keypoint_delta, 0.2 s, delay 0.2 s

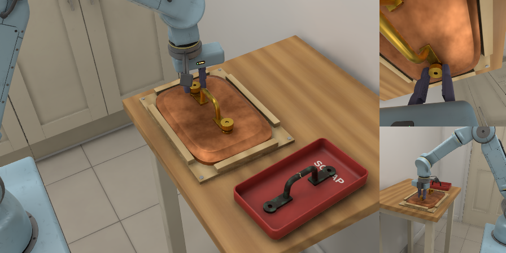R -57 660 864, 0 100 0, -97 0 -24, 24. Camera 709, -6 67 74, 100 8 0

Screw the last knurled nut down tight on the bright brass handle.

R502501511486500467517500531
